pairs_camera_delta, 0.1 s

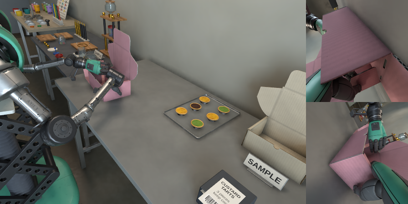R -177 -43 1097, 26 61 75, -52 -57 64, 5, tips 13 46 122, 21 65 124, 4 67 124, -13 68 121, -28 75 109. L -268 -186 1242, 67 -4 74, -69 -42 59, 0, tips 13 -42 123, 21 -54 125, 4 -54 126, -12 -43 119, -28 -49 110. Base. Camera 594, 5 -84 -54

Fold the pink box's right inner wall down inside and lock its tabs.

R: position x=-1 y=+14 z=+11 rotation rx=-0.9 ry=-0.1 rz=-0.4 grip=-5 thumb thumb_x=+3 thumb_y=+11 thumb_z=-4 index index_x=+0 index_y=-4 index_z=-1 middle middle_x=+0 middle_y=-1 middle_z=+0 ring ring_x=+1 ring_y=-2 ring_z=-1 little little_x=+0 little_y=+0 little_z=+0 | L: position x=+1 y=+9 z=+7 rotation rx=+0.0 ry=-0.1 rz=+0.2 thumb thumb_x=+4 thumb_y=-19 thumb_z=-9 index index_x=+0 index_y=+11 index_z=-5 middle middle_x=+0 middle_y=+7 middle_z=-3 ring ring_x=+0 ring_y=-2 ring_z=+1 little little_x=+0 little_y=+0 little_z=+0 | base forward=+0 left=+0 turn_left=+0.0
